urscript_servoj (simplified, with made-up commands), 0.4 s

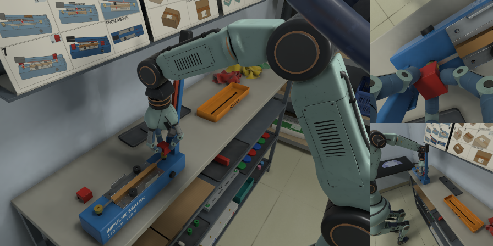R joints -2 13 93 -4 63 -25, 475 0 958, 0 -6 -100, 88 47 -3, 28, tips 0 -23 146, 17 10 145, -20 13 147. Torso joints 165. Base. Camera 51 498 1489, 47 -68 -57, -82 -58 1
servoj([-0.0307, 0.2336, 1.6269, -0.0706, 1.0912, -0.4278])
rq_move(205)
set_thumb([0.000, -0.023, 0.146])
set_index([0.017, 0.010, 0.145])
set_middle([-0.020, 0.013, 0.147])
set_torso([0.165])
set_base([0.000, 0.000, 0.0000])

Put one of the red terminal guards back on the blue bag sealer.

servoj([-0.0309, 0.2381, 1.6301, -0.0705, 1.0864, -0.4356])
rq_move(231)
set_thumb([0.000, -0.009, 0.140])
set_index([0.007, 0.003, 0.140])
set_middle([-0.005, -0.002, 0.139])
